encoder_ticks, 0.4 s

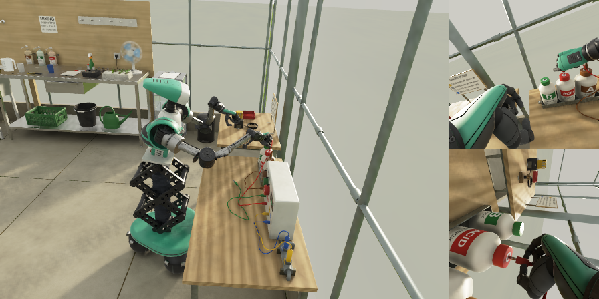R joints 79 25 -57 74 70 -46 -71, 723 -34 210, 79 1 -61, 0 100 1, 2, tips 17 35 105, 18 58 107, 6 45 62, -10 44 54, -22 43 50. L joints 53 29 -22 137 27 -114 64, 468 133 273, 28 -25 -93, -93 -30 -20, 14, tips 18 -26 106, 17 -67 108, 7 -43 74, -10 -40 66, -22 -39 59. Torso joints 219. Base. Camera 430 -1877 1111, -1 89 -45, 100 3 5
2945,2331,1402,2885,2847,1523,1244,2,17,35,105,18,58,107,6,45,62,-10,44,54,-22,43,50,2645,2380,1794,3610,2356,746,2772,14,18,-26,106,17,-67,108,7,-43,74,-10,-40,66,-22,-39,59,219,0,0,2048

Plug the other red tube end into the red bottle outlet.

2940,2315,1401,2846,2869,1515,1221,0,22,65,83,25,30,83,6,45,62,-10,44,55,-21,42,51,2647,2380,1794,3603,2356,750,2770,14,18,-27,106,18,-67,108,7,-43,74,-10,-40,66,-21,-39,59,218,0,0,2048
